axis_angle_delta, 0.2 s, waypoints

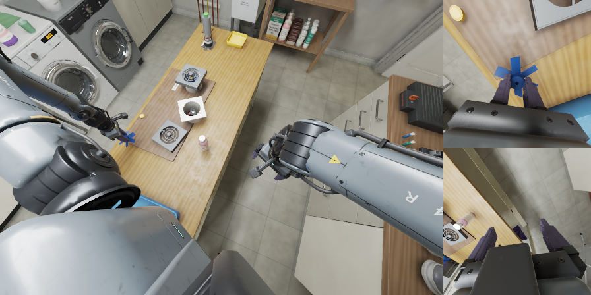R 392 11 349, 0 0 -100, 0 -100 0, 94. L 45 645 114, 0 0 -100, -27 -96 0, 29. Base. Camera 198 39 857, 24 24 -94, 72 -70 0

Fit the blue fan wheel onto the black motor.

right position: 0.0 0.0 0.0
left position: 0.0 0.0 5.9; rotation: -0.18 -0.02 -0.98 0.5; gripper: 0.0
base: 0.0 0.0 0.0
